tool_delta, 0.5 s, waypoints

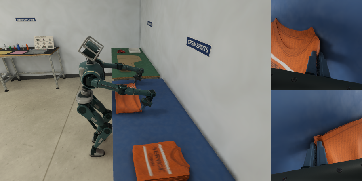R 72 932 1324, -49 87 -6, -86 -49 -12, 4. L -11 931 1942, -49 87 -6, 86 49 11, 4. Base. Camera 1756, 1 47 88, 100 -1 0

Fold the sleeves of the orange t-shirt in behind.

R500497499499500500502 L501504498500500500496 B499500500
